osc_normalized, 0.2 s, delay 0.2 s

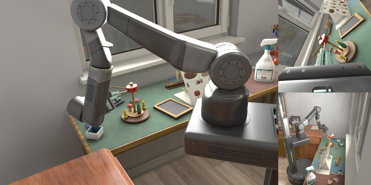R 513 -103 176, -18 -96 -20, -58 27 -76, 2. Base. Camera 30 753 645, 36 -83 -43, -93 -36 -9

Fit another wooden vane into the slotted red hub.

[-0.007, -0.035, -0.006, 0.000, 0.000, 0.000, 1.00, 0.000, 0.000, 0.000]
